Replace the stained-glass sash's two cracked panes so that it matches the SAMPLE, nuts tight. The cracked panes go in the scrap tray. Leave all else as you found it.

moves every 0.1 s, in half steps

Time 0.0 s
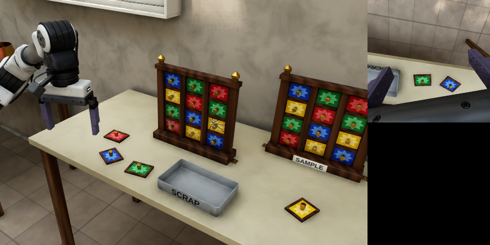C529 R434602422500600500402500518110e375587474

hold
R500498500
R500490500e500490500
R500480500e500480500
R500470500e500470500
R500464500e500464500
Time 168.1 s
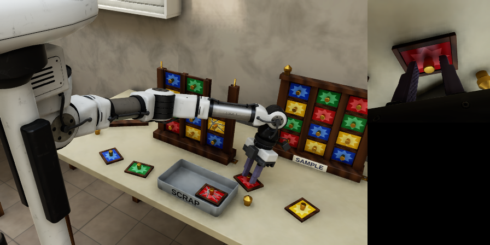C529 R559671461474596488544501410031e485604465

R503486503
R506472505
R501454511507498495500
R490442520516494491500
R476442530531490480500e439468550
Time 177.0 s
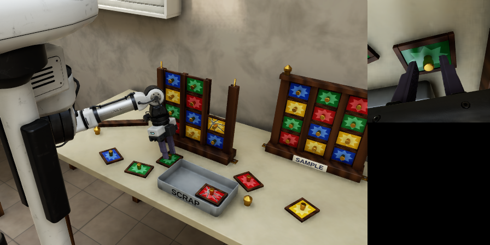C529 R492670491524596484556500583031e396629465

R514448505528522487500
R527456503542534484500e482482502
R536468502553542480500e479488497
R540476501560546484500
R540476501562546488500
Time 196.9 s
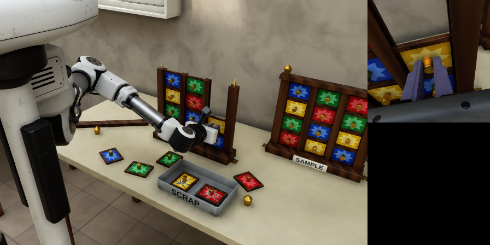C529 R533643500552527581584500446014e428589487

hold
hold
hold
hold
hold
R492496491
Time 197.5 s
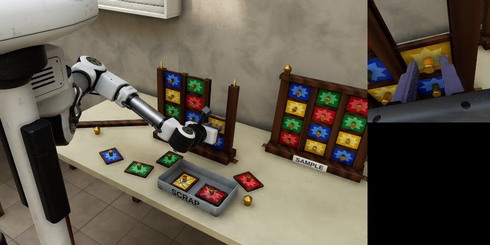C529 R533643499552527581584500446031e428589487

R483494480496500499500
R467496471483500492500
R454502470467496486500
R452510481448492480500
R459518492434488478500
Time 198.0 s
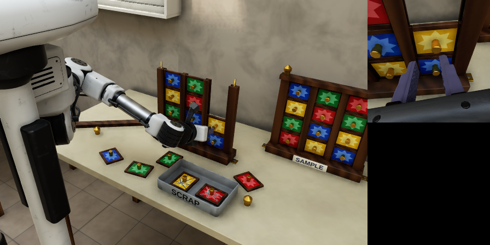C529 R525643493553538576585484449031e415590485

R462520498428482478500e417508479
R460520499427478480500
R460520499428474484500
R460520499430470488500
R459520498430466494500
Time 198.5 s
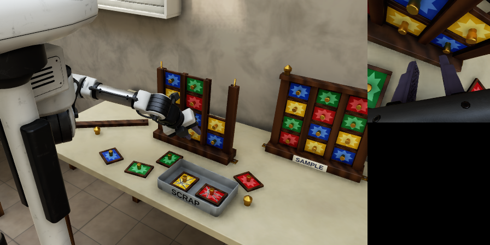C529 R513648493549574546584446498031e396593479

R457520497430462497500
R457518497432460501500
R456518495435458506500
R456516495436456512500
R456514495437456516500
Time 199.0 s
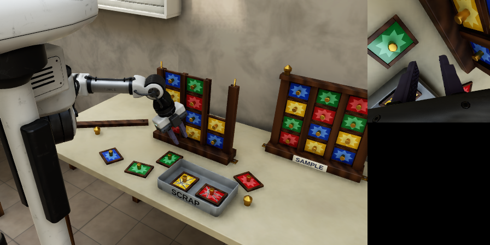C529 R501653492536593509572466560031e390596476

R453514495444458520500
R450514498454462521500e501498501
R456514501472478513500e488496495
R468510503490492505500
R482506502
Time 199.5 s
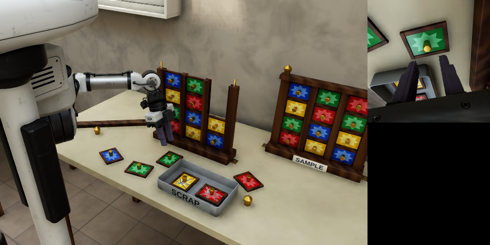C529 R490656492525596484555500584031e389597475

hold
hold
hold
R503508497
R505520497
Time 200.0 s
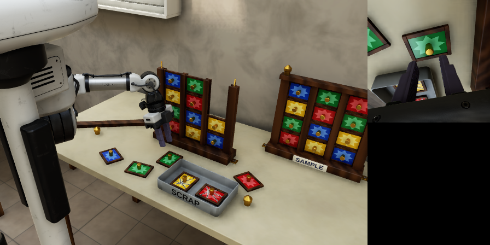C529 R489658492525596484555500583031e388597475

R510536495
R512548492
R512548492
R511540494
R508528494
